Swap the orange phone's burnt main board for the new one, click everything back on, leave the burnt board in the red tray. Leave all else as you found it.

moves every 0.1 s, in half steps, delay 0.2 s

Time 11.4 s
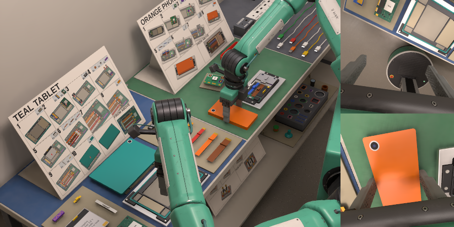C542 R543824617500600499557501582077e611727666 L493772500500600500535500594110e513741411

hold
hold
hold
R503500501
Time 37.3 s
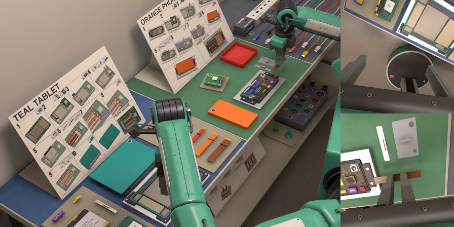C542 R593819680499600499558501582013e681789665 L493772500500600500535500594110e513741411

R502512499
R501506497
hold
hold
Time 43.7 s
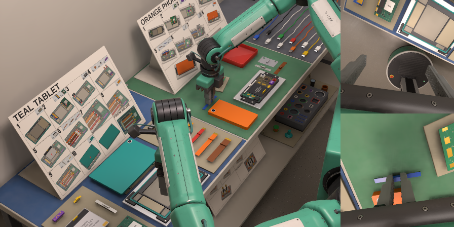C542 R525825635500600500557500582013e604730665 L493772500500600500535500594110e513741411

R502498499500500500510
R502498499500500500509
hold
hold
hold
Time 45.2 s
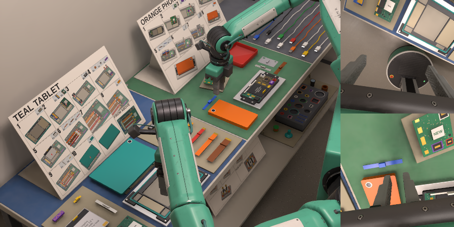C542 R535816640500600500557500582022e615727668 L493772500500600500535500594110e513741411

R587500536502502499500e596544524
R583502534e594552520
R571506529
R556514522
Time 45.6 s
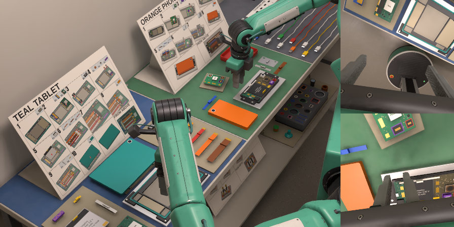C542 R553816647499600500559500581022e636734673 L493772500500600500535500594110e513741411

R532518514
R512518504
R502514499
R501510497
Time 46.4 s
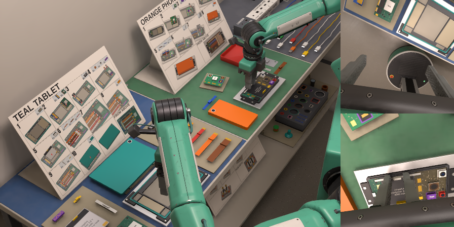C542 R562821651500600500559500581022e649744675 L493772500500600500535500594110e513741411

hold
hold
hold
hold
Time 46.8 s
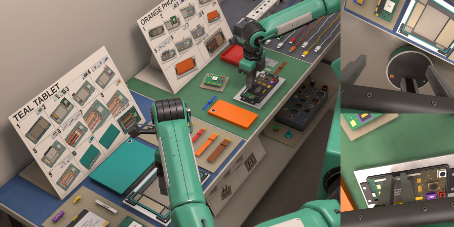C542 R562821651500600500559500581013e649744675 L493772500500600500535500594110e513741411

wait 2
R502490499
R502478499
R495468503
R481468511
R466480521
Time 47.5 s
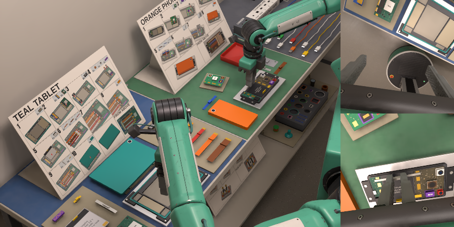C542 R562818651500600500559500581013e650744675 L493772500500600500535500594110e513741411

R456502527500498500500
R461522524
R476536514
R492538507501498502500
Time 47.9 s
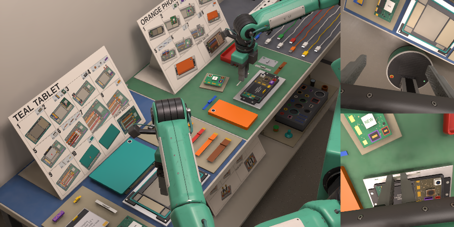C542 R554817656501600500558500581013e644739675 L493772500500600500535500594110e513741411

R501530502
R502520499
R501512497
R501506497
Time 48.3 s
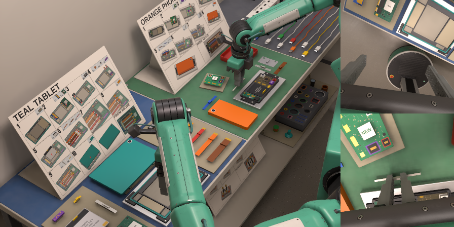C542 R553824658500600500557500582013e639739675 L493772500499600500535500594110e513741411

hold
hold
R502498499
hold
hold
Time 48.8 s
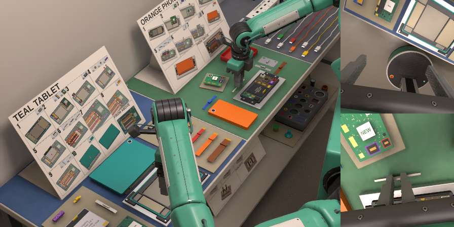C542 R552825658500600500557500582013e639739675 L493772500500600500535500594110e513741411

hold
R502498499500500500510
R502498499500500500509
hold
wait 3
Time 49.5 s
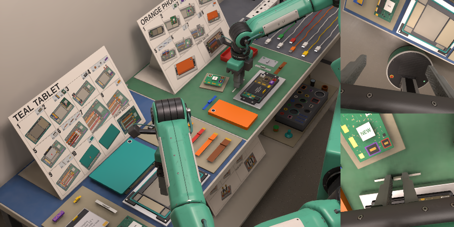C542 R552825658500600500557500582022e639739675 L493772500500600500535500594110e513741411

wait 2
R501496497
R503486498
R503474498500502500500
R508466493500514500500
R513464490500530500500
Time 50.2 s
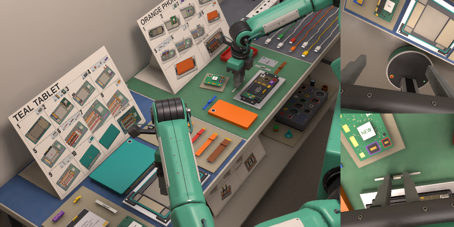C542 R553823658500600500557500582022e639739675 L493772500500600500535500594110e513741411

R525468483500554500500
R534476475500574500491
R541486471500586500500e534514503
R544492469498592501500
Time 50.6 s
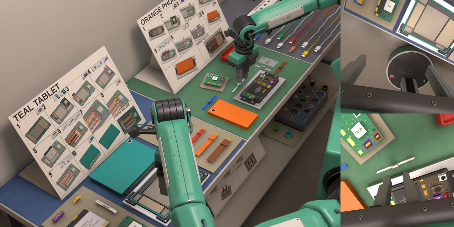C542 R556817655500600500578500562022e643738674 L493772500500600500535500594110e513741411

R544496469498594501500
R542498470500594500500
R541500468500592500500
R541502468500586500500
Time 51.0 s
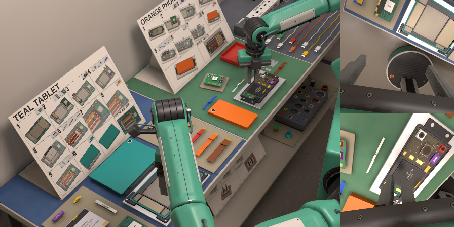C542 R564815649500600500600500501013e651742674 L493772500500600500535500594110e513741411

R537506473500568500500e525534503
R530512480500548500500e518530503
R516518488500526500500
R506518494500510500500
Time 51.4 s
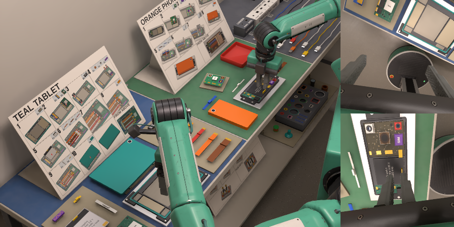C542 R572817643500600500585500448013e658748675 L493772500500600500535500594110e513741411

R502516499
R502512499
hold
hold
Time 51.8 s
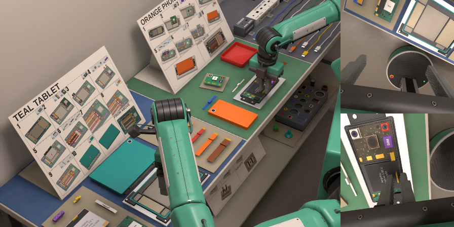C542 R573821642500600500581500441013e659750675 L493772500500600500535500594110e513741411

hold
R502498499500500500487
hold
hold
hold
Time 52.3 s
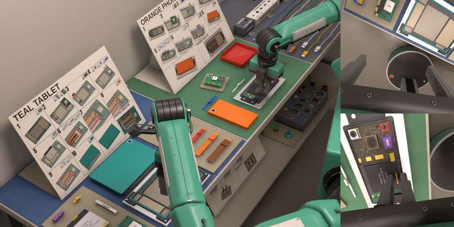C542 R573821642500600500581500441009e659750675 L493772500500600500535500594110e513741411

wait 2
R502492499
R502480499
R492468498
R469466495
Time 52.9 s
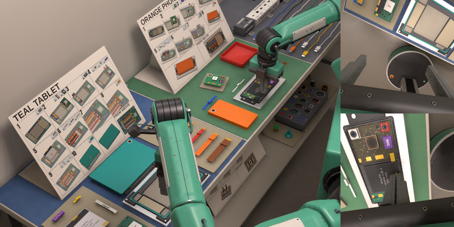C542 R573821642500600500581500441001e659750675 L493772500500600500535500594110e513741411

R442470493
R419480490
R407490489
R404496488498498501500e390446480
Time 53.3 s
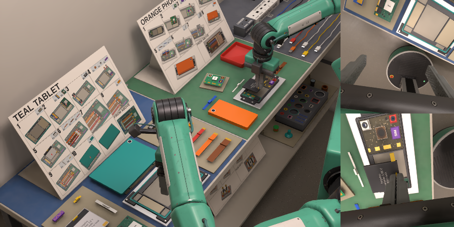C542 R567815642500600500581500441001e651740674 L493772500499600500535500594110e513741411

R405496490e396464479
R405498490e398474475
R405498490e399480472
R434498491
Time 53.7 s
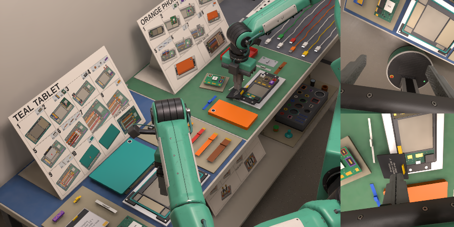C542 R547814640501600500581499442000e629726670 L493772500500600500535500594110e513741411

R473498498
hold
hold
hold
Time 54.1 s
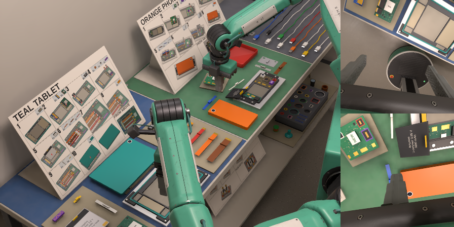C542 R533814638501600500581499442000e615723666 L493772500500600500535500594110e513741411

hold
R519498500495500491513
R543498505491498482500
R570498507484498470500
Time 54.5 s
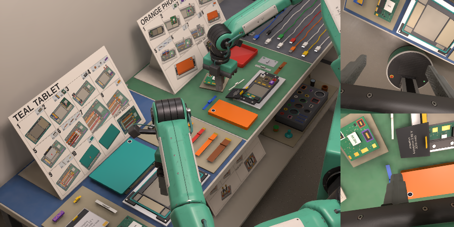C542 R533814639500600500581500442000e615724666 L493772500500600500535500594110e513741411

R582500509481498460500
R572506508483498464500
R550512505487498475500
R526510501493498485500
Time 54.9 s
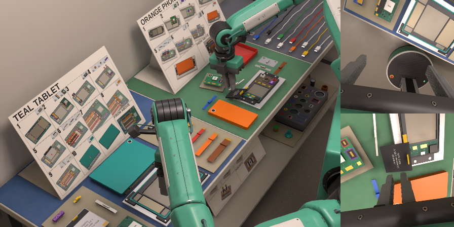C542 R545814640519598490580478444013e619726668 L493772500500600500535500594110e513741411

hold
hold
hold
R504506500495504503500
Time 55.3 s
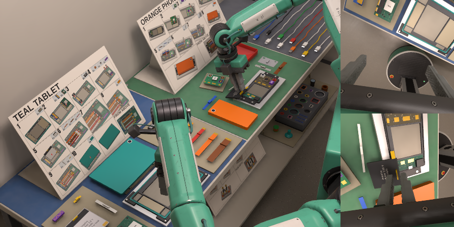C542 R552816641531594484577465447013e618727669 L493772500500600500535500594110e513741411

R508514498490506506500
R509516499
R508512498
R504508495
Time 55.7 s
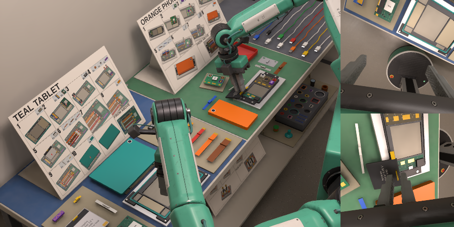C542 R552817640529594480577465446013e620729670 L493772500500600500535500594110e513741411

R502504496
hold
hold
R502498499498500501487
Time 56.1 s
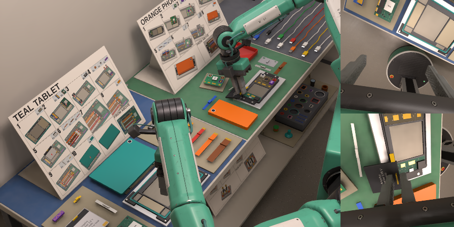C542 R553820640528594479577465446013e621730670 L493772500500600500535500594110e513741411

hold
hold
hold
hold
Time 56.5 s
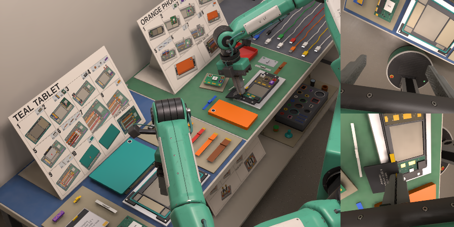C542 R553820640528593478577465447001e621731670 L493772500500600500535500594110e513741411

hold
R502492499
R502480499
R489472497502500503500e495494496
R465470496506500506500e475488489
R438476493508500509500e452482482
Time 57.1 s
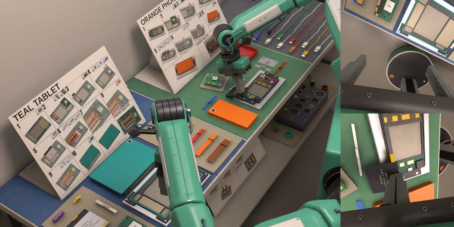C542 R553817640528594478577465447001e622730670 L493772500500600500535500594110e513741411

R417486490511500514500e439480476
R408496490514500519500e435484474
R406498491516500523500
R406502491516500523500
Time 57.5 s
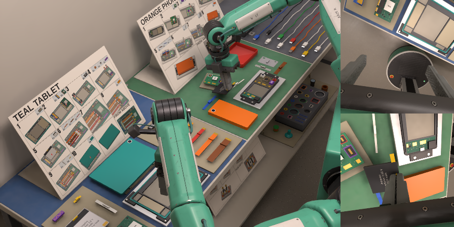C542 R539814639520597485579475445001e614727667 L493772500500600500535500594110e513741411

R406510491516500523500
R419522493514500519500
R443536495509500515500
R468542498506500510500
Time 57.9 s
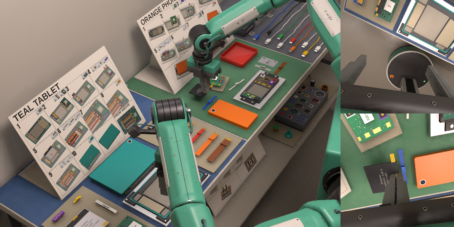C542 R517816638504600497582495443001e598724660 L493772500500600500535500594110e513741411

R489534502
R500522500
R503514498
R502506499
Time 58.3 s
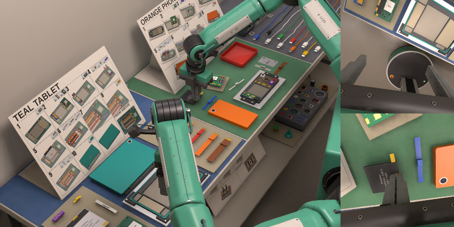C542 R513823638500600500582500443001e594726658 L493772500500600500535500594110e513741411

hold
hold
R501502502500500500512
hold
hold
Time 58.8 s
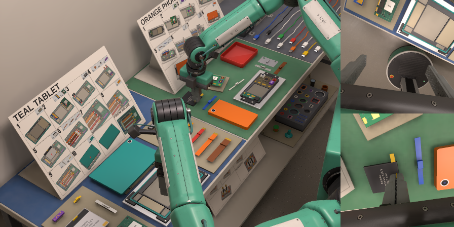C542 R513824637500600500582500443001e593726658 L493772500500600500535500594110e513741411

R502498499
R503496498
R502494499e500508504
R502488499e502504503
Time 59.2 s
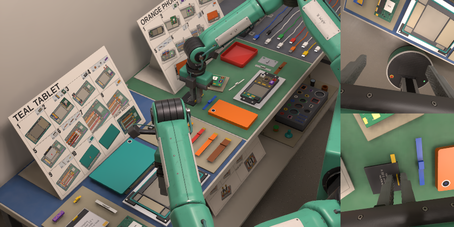C542 R513825638500600500582500443013e593727658 L493772500500600500535500594110e513741411

R502478499
R514466503
R537456510
R564462520
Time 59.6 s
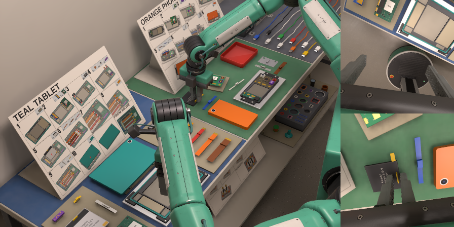C542 R513823638500600500582500443013e594726659 L493772500500600500535500594110e513741411

R584476526
R596490531500502500505
R599496532e594516536
R597498533e598526534
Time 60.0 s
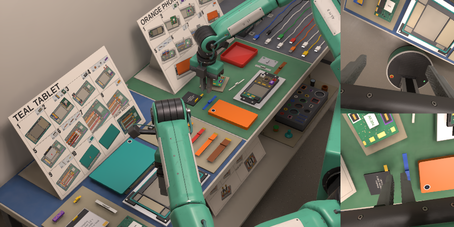C542 R524816641500600500582501443013e607723663 L493772500500600500535500594110e513741411

R599500532
R600498533
R600498533
R600498533501502497500
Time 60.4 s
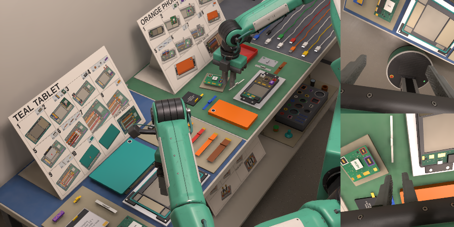C542 R544816648499600500581501442018e629728670 L493772500500600500535500594110e513741411

R600498533e615600517
R594500532e614630511
R588502529
R581504526502500499500e575674485
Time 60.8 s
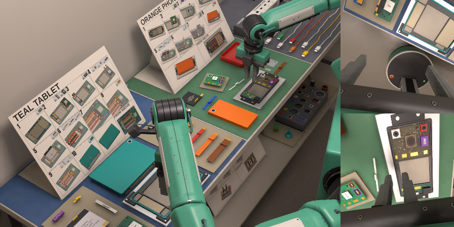C542 R565815654499600500581500442018e655743674 L493772500500600500535500594110e513741411

R575510523e561658473
R564518520e544616469
R537520510
R514520503
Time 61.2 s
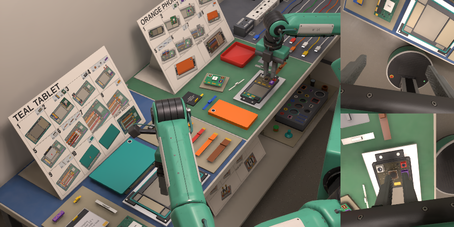C542 R583817660499600499581501442018e675785669 L493772500500600500535500594110e513741411

R503514501
R502510499
hold
hold
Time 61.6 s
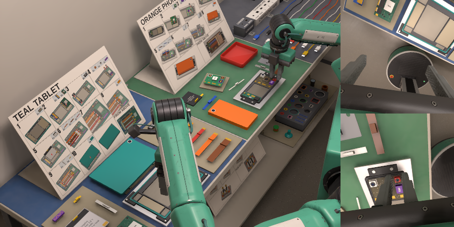C542 R586821661500600500581500442018e676788668 L493772500500600500535500594110e513741411

R502498499
hold
R502498499500502500482
hold
R502498499500500500500
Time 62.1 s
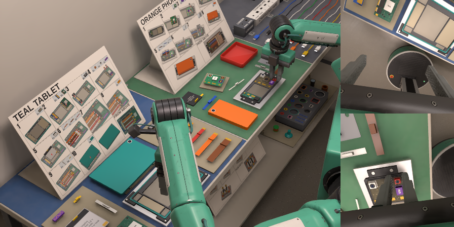C542 R586822661500600500581500442018e676788668 L493772500500600500535500594110e513741411

hold
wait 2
R503496498
R503484498
R504472500
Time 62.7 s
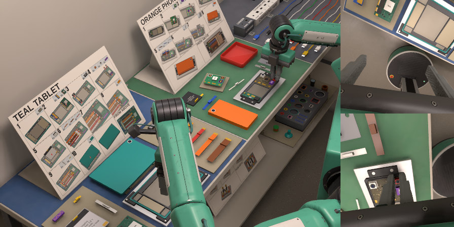C542 R586822661500600500581500441009e676788668 L493772500500600500535500594110e513741411

R518468510e508498498
R536472520e525512487
R554490531500498500500e541526475
R557510536e548522471
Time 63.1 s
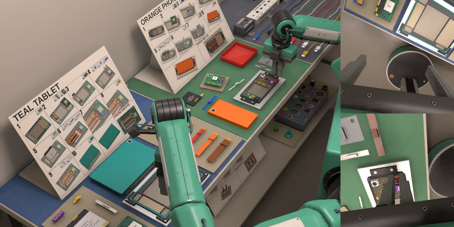C542 R589817663500600500581500441009e677788668 L493772500500600500535500594110e513741411

R543530528e544506476
R523542514e533492485
R509538504e519488493
R503526501e511488498
